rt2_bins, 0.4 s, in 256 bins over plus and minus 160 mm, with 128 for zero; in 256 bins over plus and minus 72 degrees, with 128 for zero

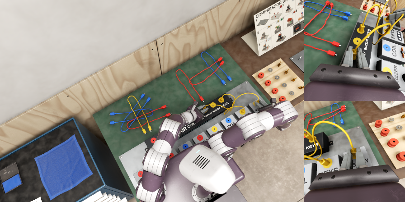R 188 -583 65, 79 -14 -59, -17 -98 1, 15. L 327 -301 70, 12 -81 -58, -99 -16 1, 15. Base. Camera -95 110 1554, 39 -11 -91, -50 -86 -12

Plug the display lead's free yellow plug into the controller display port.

0 130 129 128 128 128 128 255 126 129 128 128 128 128 255 128 128 128
